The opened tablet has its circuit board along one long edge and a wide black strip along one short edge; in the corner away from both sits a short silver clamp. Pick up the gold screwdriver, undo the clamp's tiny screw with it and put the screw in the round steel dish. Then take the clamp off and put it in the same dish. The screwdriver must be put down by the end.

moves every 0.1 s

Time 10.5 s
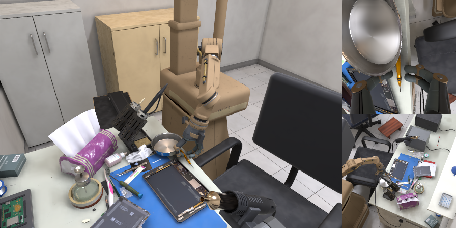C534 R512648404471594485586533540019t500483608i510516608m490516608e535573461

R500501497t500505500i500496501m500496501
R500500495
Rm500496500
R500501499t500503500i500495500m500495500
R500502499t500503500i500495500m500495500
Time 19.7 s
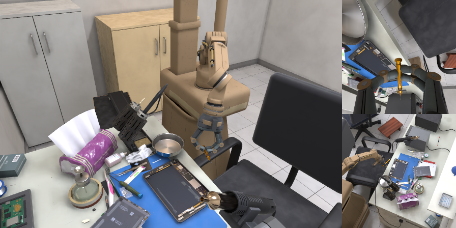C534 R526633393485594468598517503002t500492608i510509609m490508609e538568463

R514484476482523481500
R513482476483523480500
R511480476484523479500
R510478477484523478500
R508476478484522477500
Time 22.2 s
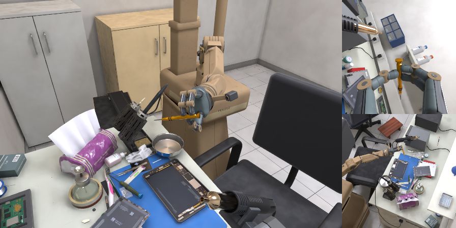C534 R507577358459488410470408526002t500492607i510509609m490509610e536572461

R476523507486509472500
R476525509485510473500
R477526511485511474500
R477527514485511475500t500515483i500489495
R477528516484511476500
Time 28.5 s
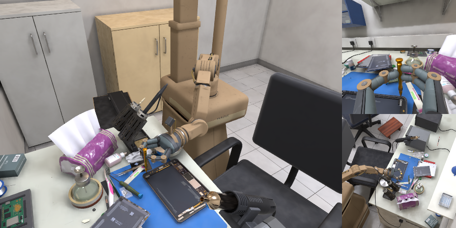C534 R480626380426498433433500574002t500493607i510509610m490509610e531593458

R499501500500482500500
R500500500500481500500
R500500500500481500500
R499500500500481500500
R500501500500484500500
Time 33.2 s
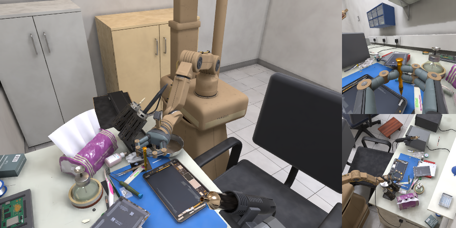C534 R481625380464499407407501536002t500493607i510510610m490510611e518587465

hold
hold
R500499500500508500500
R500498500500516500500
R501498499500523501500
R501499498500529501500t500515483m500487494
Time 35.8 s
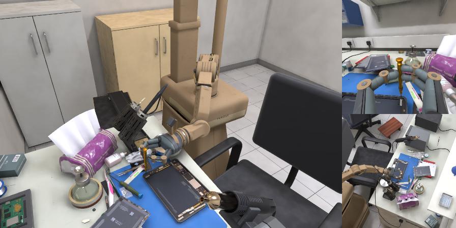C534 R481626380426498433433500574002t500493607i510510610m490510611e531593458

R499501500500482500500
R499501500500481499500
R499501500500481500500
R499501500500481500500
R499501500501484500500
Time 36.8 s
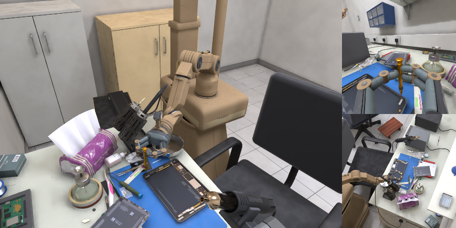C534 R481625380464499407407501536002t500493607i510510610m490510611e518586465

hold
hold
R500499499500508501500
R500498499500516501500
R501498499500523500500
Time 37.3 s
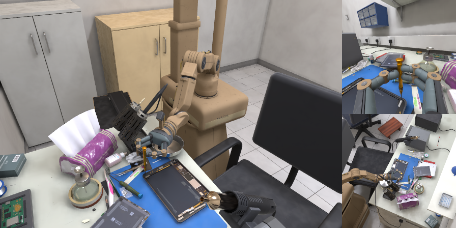C534 R480624380450499414414500550002t500493607i510510610m490510611e521586464

R502499498500529500500
R502500498500531500500
R502501499500530500500t500515484i500487493m500487493
R502501499500525500500
R502501499500519500500
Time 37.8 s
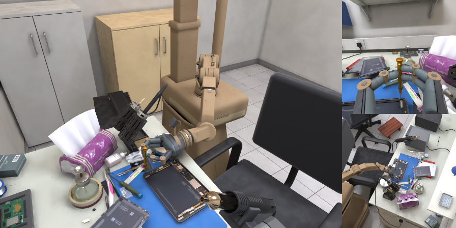C534 R480624380414499450450500586002t500493607i510510610m490509611e534599456

R501502500500512500500
hold
hold
R500500500
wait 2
R500501500
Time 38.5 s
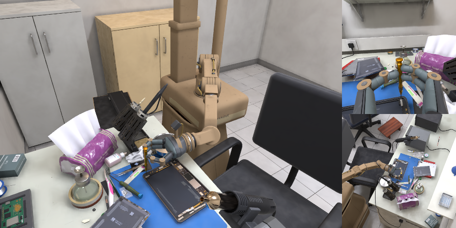C534 R481625380410499456456500590002t500493607i510510610m490509611e536608455

R500502500
R501502500
R500502500
R499502500500496500500
R499501500500490500500
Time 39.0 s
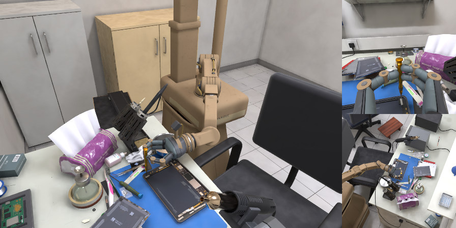C534 R481626380411498454454500589002t500493607i510510610m490510611e536606455

R499501500500486499500
R499501500500483499500
R499501501500481500500
R499501501500481500500
R499501500501481500500
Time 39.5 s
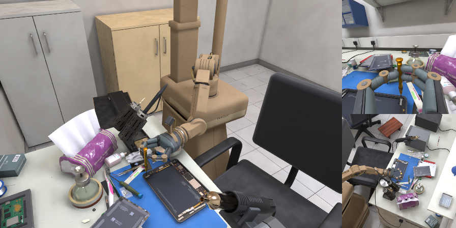C534 R481626380431498428428500569002t500493607i510510610m490509611e529591459

R499501500501481500500
R499501500500481500500
R499501500500482500500
R499501500500484500500
R499501500500488500500
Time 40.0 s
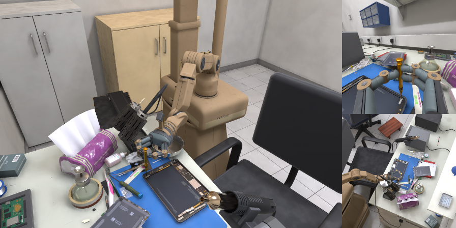C534 R481626380459499409409500541002t500493607i510509610m490509611e519587464

R499499499500493500500
R499498499
R500498499
R500498499
hold
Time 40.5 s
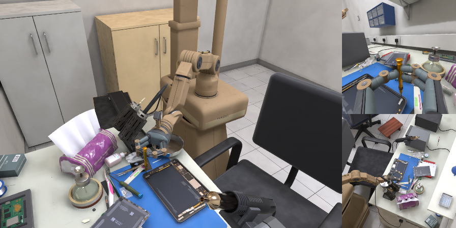C534 R481625380464499407407500536002t500493607i510509610m490509611e518586465

hold
R501499499500508500500
R501498499500517500500
R501498498500524500500
R501499498500528501500
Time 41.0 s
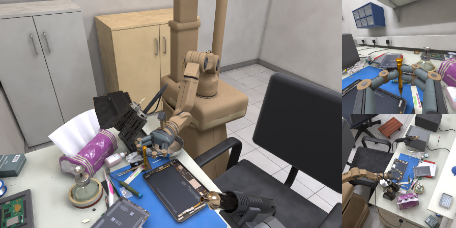C534 R480624380449499414414500551002t500493607i510509610m490509611e524587462

R502500498500530501500
R502501498500530500500
R503502499500525499500
R502502499500520499500
R501502500500512500500
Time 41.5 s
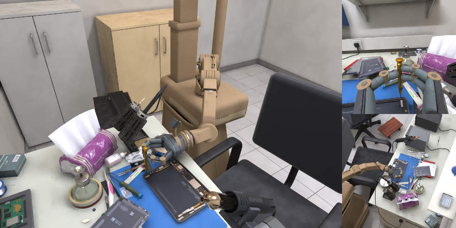C534 R481624380414499450450500586002t500493607i510509610m490509610e536605456

R501502501500504500500
hold
hold
R500501499
hold
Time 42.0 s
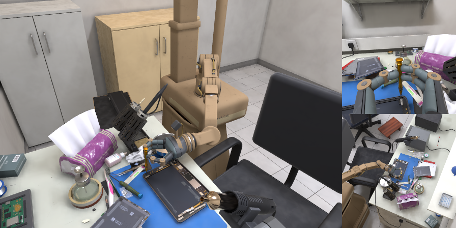C534 R481625380410499456456500590002t500493607i510509610m490509610e537609455

R500502500
R500502500
R500501500500496500500
R499501500500490500500
R499501501500485500500
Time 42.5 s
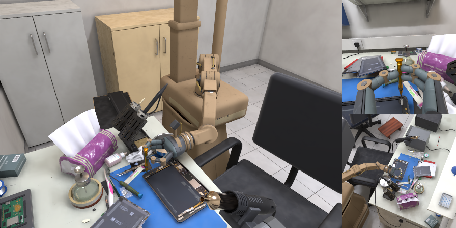C534 R481626380415498447447500585002t500493607i510509610m490509610e535602456

R499501501500483500500
R499501501501482500500
R499501501501481500500
R499501500500481499500
R499501500500481499500
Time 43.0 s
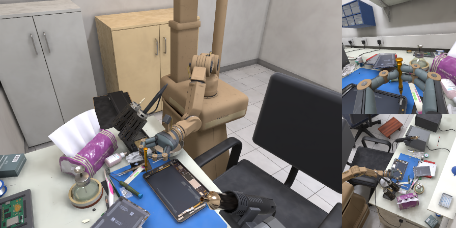C534 R481626380439499421421501561002t500493607i510509610m490509610e527589460

R499501500500481500500
R499501500500482500500
R499501500500484500500
R499501500500488501500
R499501499501493501500
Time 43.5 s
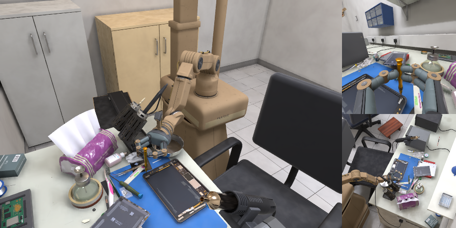C534 R481626381462499407407500538002t500493607i510509610m490509610e518587465

hold
R500501499500500500500
hold
hold
R500499498
R500496498500501500500
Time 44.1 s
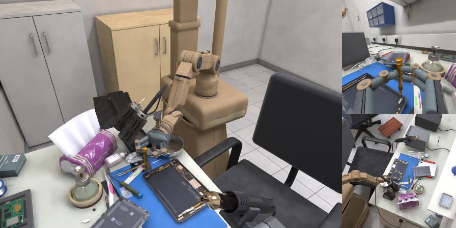C534 R481626381464499407407500536002t500493607i510509610m490509610e518587465

R501496498500508501500
R501497499500516501500
R501498498499523501500
R501499498499528500500
R502500498500531500500
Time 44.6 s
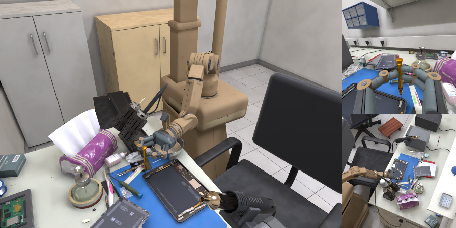C534 R480624380436498423423501564002t500493607i510509610m490509610e527588461

R503500498501531500500
R503502499501525500500
R502502499500519500500
R501502500500512500500
hold
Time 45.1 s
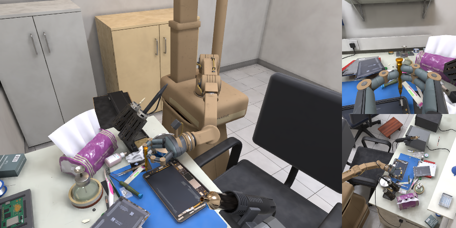C534 R481625380410499455455500590002t500493607i510509610m490509610e536607455

R500500500
hold
hold
R500501500
R500503500
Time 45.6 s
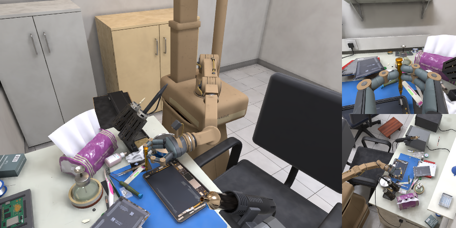C534 R481625380410499456456500590002t500493607i510509610m490509610e537608455

R500503500
R500502499
R499501499500495500500
R499500500500490500500
R499500501500486499500
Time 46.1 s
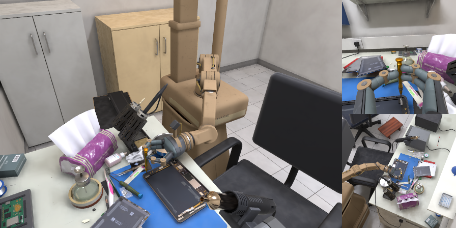C534 R481626380414498449449500586002t500493607i510509610m490509610e535602456

R499500501500483499500
R499501502500482500500
R499501501500481500500
R499501500500481500500
R499501500500481500500
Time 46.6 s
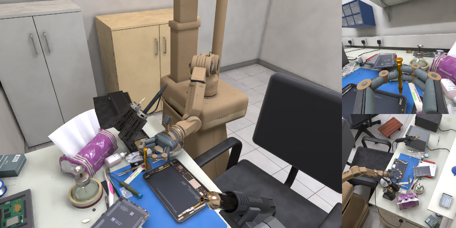C534 R481626380439498421421500561002t500493607i510509610m490509610e527589460

R499501500500481500500
R499501500500482500500
R499501500500484500500
R499500500501487500500
R500498500501493500500
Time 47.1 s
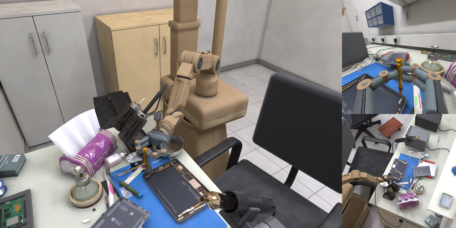C534 R481626381463499407407501537002t500493607i510509610m490509610e518587465

R500496499500499500500
R501496498499507501500
R501497498500516501500
R501499498500523500500
R502499498500528500500
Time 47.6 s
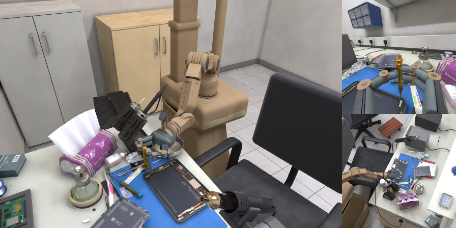C534 R480624380441498419419501559002t500493607i510509610m490509610e524587462

R502500499500531501500
R502501499500531500500
R503502499500525499500
R503502499500519500500
R501502500501512500500
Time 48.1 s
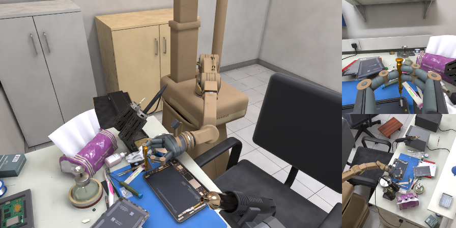C534 R481625380412498452452500588002t500493607i510509610m490509610e536604456

hold
R500500500
hold
hold
R500501499
R500502499
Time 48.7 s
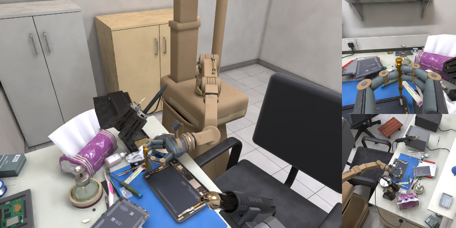C534 R481625380410499456456500590002t500493607i510509610m490509610e537608455

R500502500
R500502500
R500501500499496500500
R499500500499490500500
R499500501500486500500
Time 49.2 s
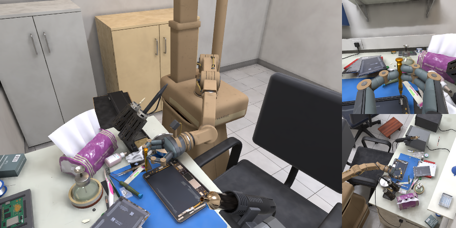C534 R481626380415498447447501585002t500493607i510509610m490509610e535602456

R499500501500483500500
R499500501500481500500
R499501501501481500500
R499501501501481500500
R499500500500481500500
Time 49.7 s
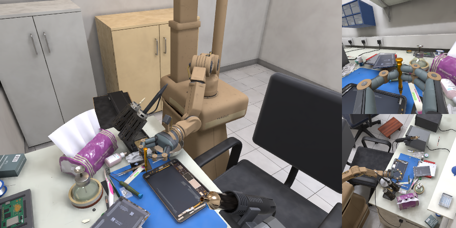C534 R481626380436498423423500564002t500493607i510509610m490509610e527589460

R499500500500481500500
R499501500500482500500
R499501500500484500500
R500500500501488500500
R500498500501493500500
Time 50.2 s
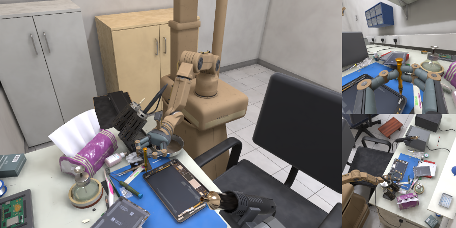C534 R481626380463499407407500537002t500493607i510509610m490509610e518587465

R500496499500499500500
R501496499499507500500
R502497499500515501500
R501498498500523501500
R501499497500529500500
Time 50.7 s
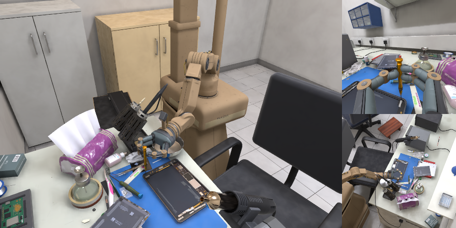C534 R480624380440498420420500560002t500493607i510509610m490509610e524587462

R502501498500531500500
R503501499500530500500
R502501499500525500500
R502502499500519499500
R501502500500512499500
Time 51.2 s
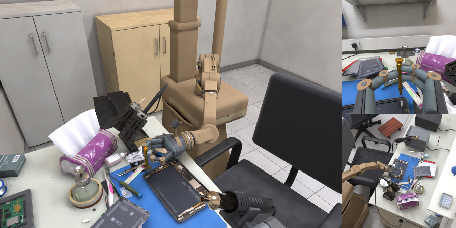C534 R481625380411499454454501589002t500493607i510509610m490509610e536604456

R501502500
hold
hold
R500501500
R500502501
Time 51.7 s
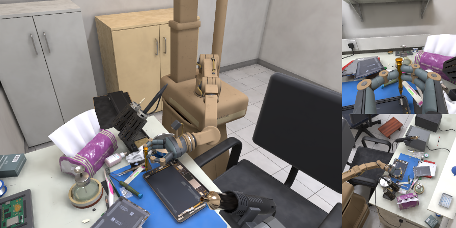C534 R481625380410499456456501590002t500493607i510509610m490509610e537608455

R500502500
R500502500
R500502500500496500500
R500500500500490500500
R499500501500486500500
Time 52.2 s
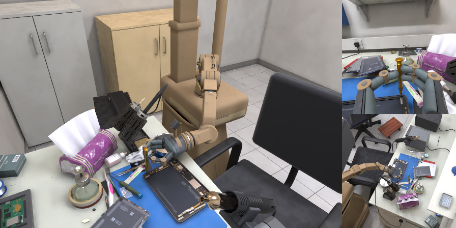C534 R481626380415499447447500585002t500493607i510509610m490509610e535602456

R498500501500483500500
R499500501501481500500
R499500501501481500500
R499501501500481500500
R499501500500481500500
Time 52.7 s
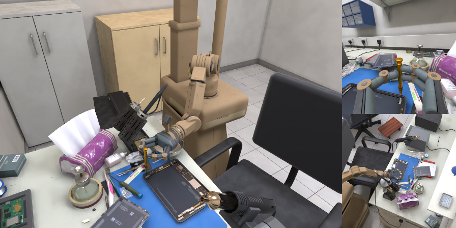C534 R481626381439498421421500561002t500493607i510509610m490509610e527589460

R499500500500481500500
R499500500500482500500
R500501500500484500500
R500500500500488500500
R500498500501493500500
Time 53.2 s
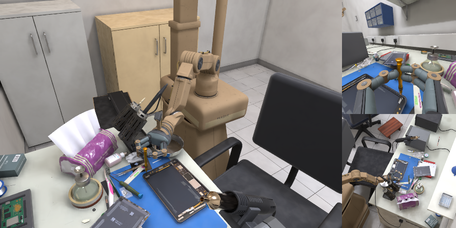C534 R481626381463499407407501537002t500493607i510509610m490509610e518587465

R500496499500499500500
R501496499500507501500
R501497498500515501500
R501498498500523500500
R502500498500529500500
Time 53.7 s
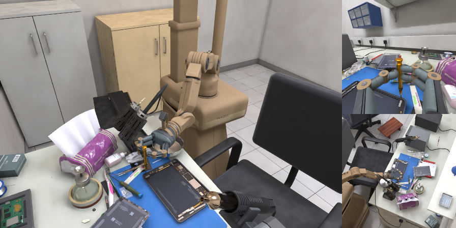C534 R480624380440498420420500560002t500493607i510509610m490509610e524586462

R502501498500531500500
R502501498500530500500
R503501499500525500500
R502502500500520500500
R501502500500512499500
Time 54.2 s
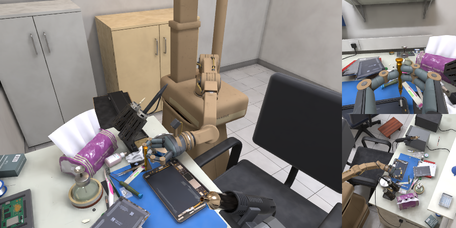C534 R481625380411499455455500589002t500493607i510509610m490509610e536604456

R501502500
hold
hold
R500501500500500501500
R501502500
R501502500
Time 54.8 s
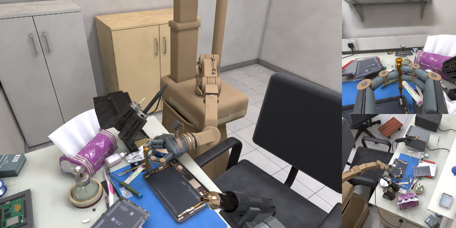C534 R481625381410498456456500590002t500493607i510509610m490509610e537608455

R500502499500499500500
R499501499500495500500
R499500500500491500500
R499500501500486500500
R499500501500483500500t500515483i500489494
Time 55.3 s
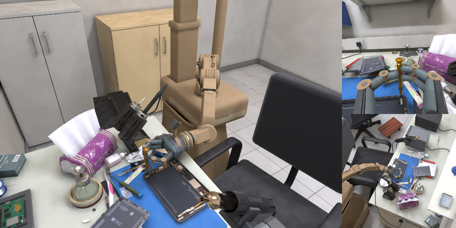C534 R481626380415498447447500585002t500493607i510509610m490509610e534599456

R499500502501482499500
R499501501501481499500
R499501500500481500500
R499500500500481500500
R499500501500481500500
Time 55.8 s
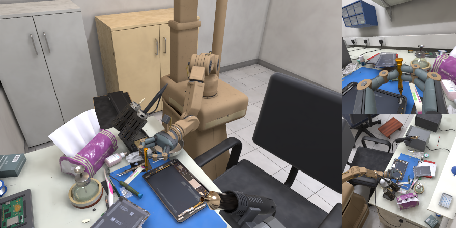C534 R481626380439499421421500561002t500493607i510509610m490509610e525588461

R499501501500481500500
R499501500500484500500
R500501500501488500500
R500501499501493501500
hold
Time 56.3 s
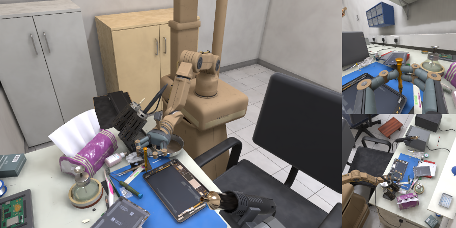C534 R481626381464499407407500536002t500493607i510509610m490509610e518587465

hold
R500501499500500500500
R500500499
R500498499
R501496499500502500500
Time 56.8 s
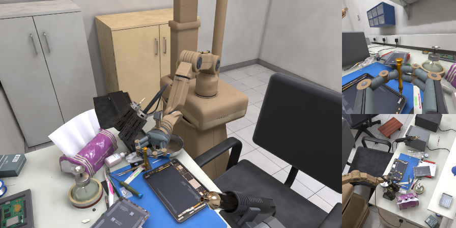C534 R481625381464499407407500536002t500493607i510509610m490509610e517587465

R501496499500508500500
R501498498499515501500
R502499498499523501500
R502499498500529500500
R502500498500531500500
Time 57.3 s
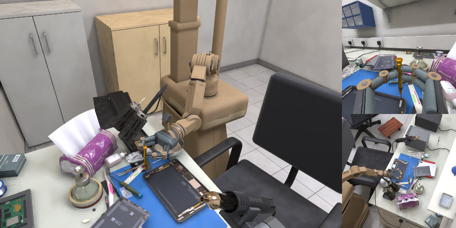C534 R481624380431498427427500569002t500493607i510509610m490509610e527588461

R502501498500530500500
R502501499501525500500
R502502499501520499500
R501502500500512499500
R501502501
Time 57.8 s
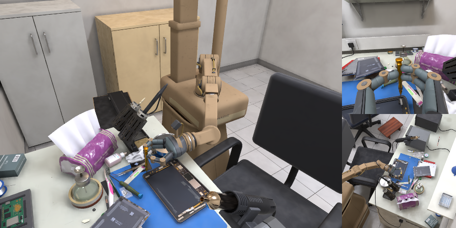C534 R481625380410499456456500590002t500493607i510509610m490509610e536607455

hold
hold
R500501499
R500502499
R500503499
R500502499500499501500
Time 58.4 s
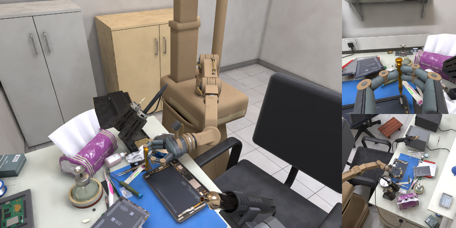C534 R481626380410499456456500590002t500493607i510509610m490509610e537609455

R500501500500495501500
R499500501500491500500
R498500501500486500500
R499500501500483500500
R499500501500481499500
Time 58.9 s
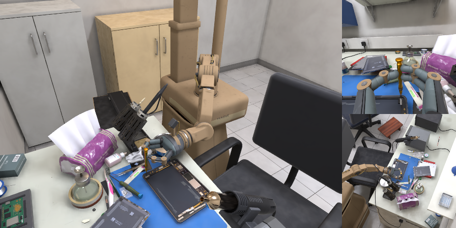C534 R481626380421498439439500579002t500493607i510509610m490509610e533595457

R499501501500481499500
R499501501500481500500
R499501500501481500500
R499501500501481500500
R499501500500482500500
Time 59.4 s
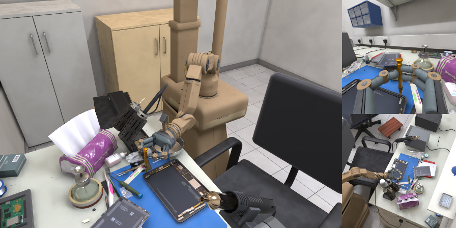C534 R481626380448499415415500552002t500493607i510509610m490509610e523587462

R499501500500484500500
R500500500500488500500
R500498499500493500500
R500496499500499501500
R501496499500507501500
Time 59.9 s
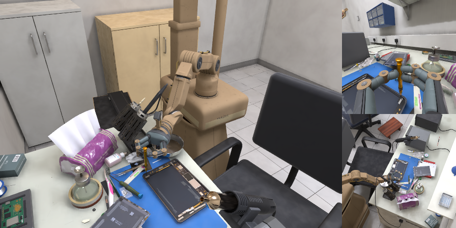C534 R481625381463499407407500537002t500493607i510509610m490509610e518586465

R501497498500515500500
R501498498500523500500
R502500498500529501500
R502500498500531501500
R502501498500530500500
